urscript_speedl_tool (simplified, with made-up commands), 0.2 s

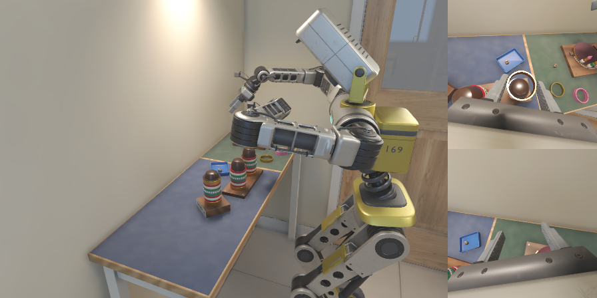R 24 445 1464, -67 74 4, 5 -1 100, 76. L 83 483 1142, -47 75 47, 71 0 70, 59. Base. Camera 640, -1 41 91, 100 3 0

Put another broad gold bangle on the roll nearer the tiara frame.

right: speedl(in_tool([0.000, 0.000, 0.000, 0.00, 0.00, 0.00]), a=5)
right: rq_move(79)
left: speedl(in_tool([-0.074, 0.000, 0.078, 0.01, 0.04, 0.00]), a=5)
left: rq_move(126)
set_base([0.000, 0.000, 0.00])
